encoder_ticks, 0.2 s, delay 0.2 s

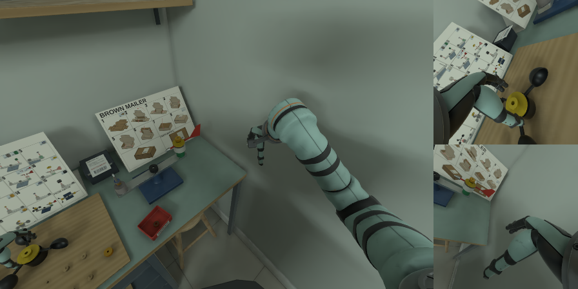R joints 37 37 -13 126 88 -142 97, 452 -215 302, -1 0 -100, 100 -2 -1, 81, tips 13 -10 103, 18 89 104, 3 90 105. L joints 11 88 -49 93 63 -16 37, 383 524 76, 0 0 -100, -100 -1 0, 66, tips 12 0 105, 20 -79 105, 5 -78 106. Torso joints 330. Base. Camera 100 -16 685, 72 -15 -68, -20 -98 1
2464,2468,1901,3481,3052,428,3152,81,13,-10,103,18,89,104,3,90,105,2172,3054,1492,3109,2767,1872,2469,66,12,0,105,20,-79,105,5,-78,106,330,0,0,2048

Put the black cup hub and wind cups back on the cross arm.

2463,2468,1902,3481,3052,428,3152,81,13,-10,103,18,89,104,3,90,105,2172,2973,1480,3033,2729,1891,2444,66,12,0,105,20,-78,105,5,-78,106,330,0,0,2048
